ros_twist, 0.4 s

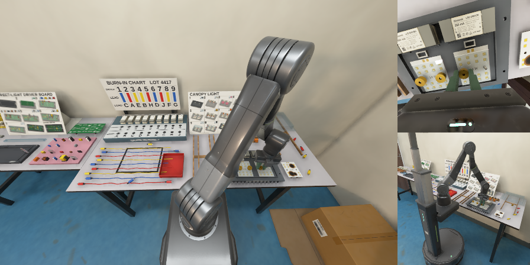R 292 -342 60, 0 0 -100, -13 -99 0, 22. Base. Head 0 45. Camera -88 -2 709, 71 0 -71, 0 -100 0

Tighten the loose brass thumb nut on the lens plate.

twist: {linear: {x: 0.000, y: 0.001, z: 0.000}, angular: {x: 0.00, y: 0.00, z: -1.08}}
gripper: {position: 0.037}
cmd_vel: {linear: {x: 0.000, y: 0.000}, angular: {z: 0.000}}
head: {pan: 0.00, tilt: 0.00}
